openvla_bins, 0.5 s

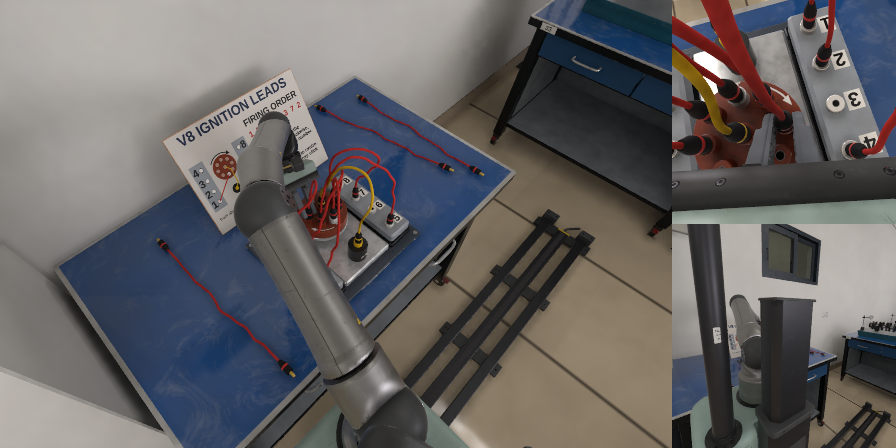R -72 -33 1032, 32 86 40, -83 46 -32, 16. Base. Camera 1768, 0 -57 -82

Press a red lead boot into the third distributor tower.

128 128 127 128 128 128 72 128 128 128
